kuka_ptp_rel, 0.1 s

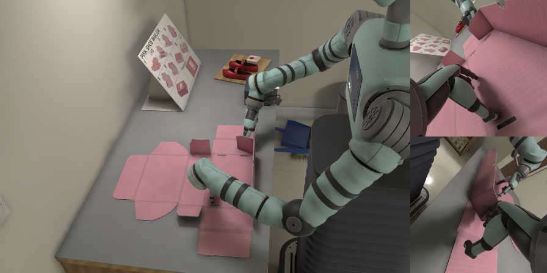R joints 17 45 -35 113 77 -74 -13, 370 -171 31, 10 -11 -99, 27 96 -8, 41, tips 12 2 98, 13 75 99, 5 37 62. L joints 31 16 -22 77 83 -90 -31, 466 82 12, 1 -1 -100, -16 99 -1, 58, tips 14 10 102, 13 -84 105, 5 -37 63. Torso joints 343. Base. Camera 255 884 937, 20 -74 -64, -98 -19 -8

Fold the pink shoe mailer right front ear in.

R: PTP_REL {A1 3.77, A2 -1.69, A3 -2.01, A4 -3.46, A5 4.64, A6 -2.43, A7 -0.03}
R: GRIP(42.1)
L: GRIP(43.0)
